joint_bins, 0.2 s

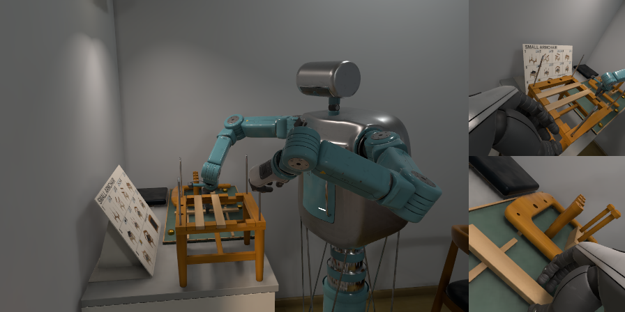R joints 99 59 -122 106 64 -94 158, 420 -429 795, 0 -1 -100, -23 -97 1, 29, tips 15 25 124, 24 69 125, 6 68 125. L joints 80 63 -45 83 127 -94 19, 457 286 1110, -58 -58 -57, -80 54 25, 8, tips 15 -35 124, 24 -58 125, 6 -59 125. Torso joints 256. Base. Camera 867 1101 1387, -34 -91 -22, -93 36 -1

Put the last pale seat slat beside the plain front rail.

125 127 129 126 127 129 128 77 128 128 128 128 128 128 128 128 128 128 128 128 128 128 128 128 20 128 128 128 128 128 128 128 128 128 128 128 128 128
